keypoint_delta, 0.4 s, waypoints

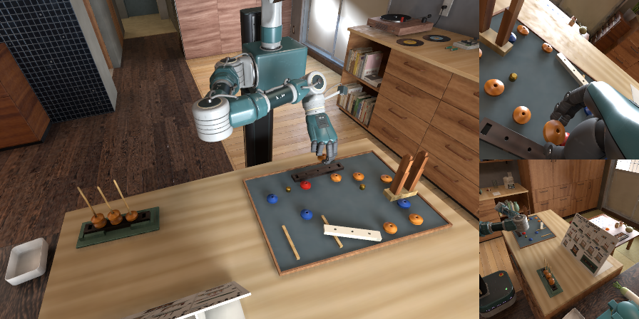R 234 547 660, 2 100 0, 24 0 -97, 29, tips 15 24 124, 24 67 125, 7 68 125, -10 41 61, -21 40 55. Base. Camera 1444, -4 64 77, 100 6 0

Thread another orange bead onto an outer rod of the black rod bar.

R404474473503499485495500517t501509498i500495499m500497499r500501499l500500499 B500500500
